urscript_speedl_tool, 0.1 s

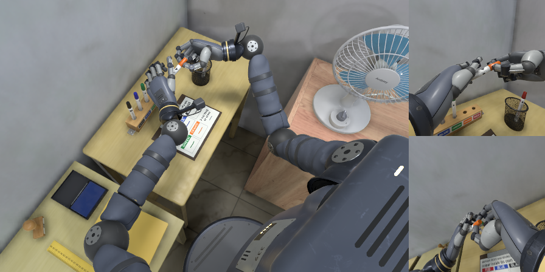R -50 621 534, -72 25 -65, -67 -2 74, 2, tips 18 36 107, 18 59 109, 7 45 63, -10 42 56, -22 42 51. L -81 683 538, 17 54 83, 65 56 -51, 0, tips 66 -96 79, 23 -78 102, 5 -75 107, -13 -71 101, -30 -58 85. Base. Camera 869, 3 90 44, 100 -4 0

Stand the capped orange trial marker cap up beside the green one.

speedl(in_tool([0.011, 0.003, -0.039, 0.00, 0.00, 0.00]), a=5) # right
rq_move(255) # right
set_thumb([0.000, 0.000, 0.000]) # right
set_index([0.000, 0.000, 0.000]) # right
set_middle([0.000, 0.000, 0.000]) # right
set_ring([0.000, 0.000, 0.000]) # right
set_little([0.000, 0.000, 0.000]) # right
speedl(in_tool([-0.038, 0.003, -0.015, 0.00, 0.00, 0.00]), a=5) # left
rq_move(255) # left
set_thumb([0.000, 0.000, 0.000]) # left
set_index([0.000, 0.015, 0.002]) # left
set_middle([0.000, 0.000, 0.000]) # left
set_ring([0.000, 0.000, 0.000]) # left
set_little([0.000, 0.000, 0.000]) # left
set_base([0.000, 0.000, 0.00])
